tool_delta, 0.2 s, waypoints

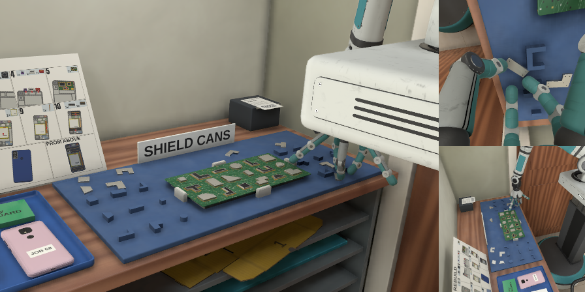R 312 441 1031, 0 100 0, 44 0 90, 30, tips 0 -23 147, 113 -37 129, 14 19 147, -14 19 147, -113 -36 129. Base. Camera 474, 2 36 93, 100 -5 0

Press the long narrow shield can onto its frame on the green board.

R500500505500500500501t500500500i500500500m500500500r500501500l501500501 B500500500
